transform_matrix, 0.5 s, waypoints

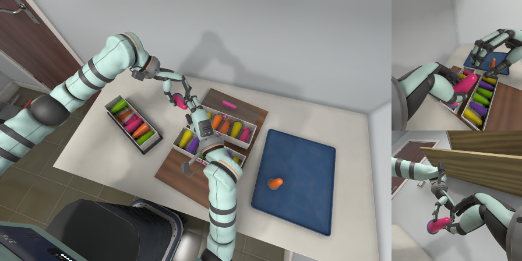R 542 -136 320, 47 71 -53, 53 25 81, 29, tips 13 19 104, 18 60 105, 3 60 105. L 578 -88 291, -38 -39 -84, -79 61 8, 23, tips 13 -21 104, 18 -56 105, 4 -58 105. Base. Camera 317 -292 760, 36 22 -91, 43 -90 -5
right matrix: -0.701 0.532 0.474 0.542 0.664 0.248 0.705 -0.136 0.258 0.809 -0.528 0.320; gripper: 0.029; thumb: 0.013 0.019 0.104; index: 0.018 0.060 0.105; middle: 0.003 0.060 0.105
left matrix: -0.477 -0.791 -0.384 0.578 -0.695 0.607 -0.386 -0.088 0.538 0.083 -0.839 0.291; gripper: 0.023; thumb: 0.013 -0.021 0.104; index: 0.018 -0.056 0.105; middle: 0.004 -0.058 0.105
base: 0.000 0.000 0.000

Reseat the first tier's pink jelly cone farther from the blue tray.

right matrix: -0.707 0.530 0.468 0.558 0.656 0.245 0.714 -0.110 0.264 0.812 -0.521 0.302; gripper: 0.026; index: 0.018 0.059 0.105; middle: 0.004 0.059 0.105
left gripper: 0.009; thumb: 0.014 -0.031 0.101; index: 0.017 -0.050 0.103; middle: 0.004 -0.054 0.104
base: 0.001 -0.001 -0.001
